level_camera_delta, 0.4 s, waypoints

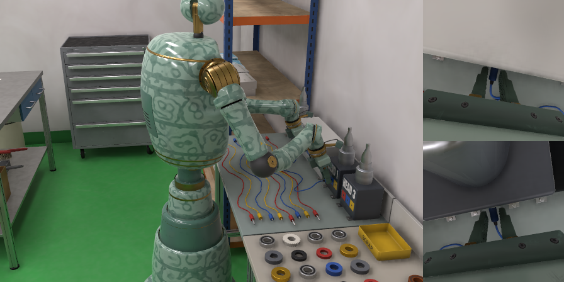R 449 851 1614, 36 93 3, 14 -2 -99, 22. L 407 851 1915, 36 93 6, 13 1 -99, 21. Base. Camera 908, 0 39 92, 100 0 0

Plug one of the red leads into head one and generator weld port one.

R495487499500501500500 L493487500500499500506 B500500500
